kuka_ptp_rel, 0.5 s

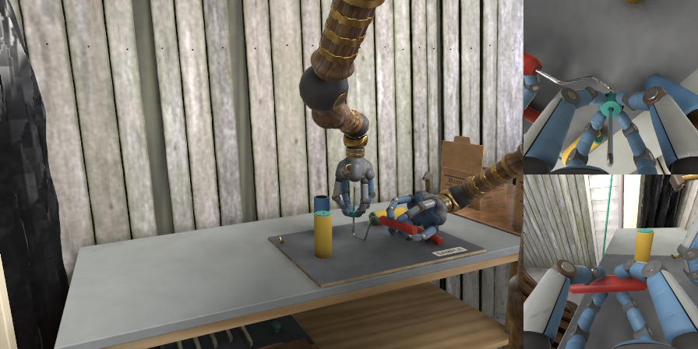R joints 52 26 -80 43 115 -88 10, 509 -93 101, -14 98 -13, 68 0 -73, 33, tips 0 -26 177, 26 -3 177, -2 26 177, -26 5 177. L joints 2 43 -67 55 39 -78 -45, 688 -65 100, 1 1 -100, 6 100 1, 32, tips 0 26 179, 25 0 178, 0 -25 178, -26 0 178. Torso joints 600. Base. Camera -389 669 491, 92 -35 -20, -36 -93 -4

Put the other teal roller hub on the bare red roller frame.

R: GRIP(17.7)
R: SET_thumb({thumb_x 0.0, thumb_y 0.0, thumb_z 1.0})
L: PTP_REL {A1 -1.89, A2 -0.10, A3 0.61, A4 -4.17, A5 0.28, A6 2.99, A7 -1.17}
L: GRIP(37.5)
L: SET_thumb({thumb_x 0.0, thumb_y 9.9, thumb_z 3.4})
L: SET_index({index_x 12.6, index_y -0.7, index_z 4.4})
L: SET_middle({middle_x 0.0, middle_y -12.2, middle_z 5.1})
L: SET_ring({ring_x -12.6, ring_y -0.7, ring_z 4.9})
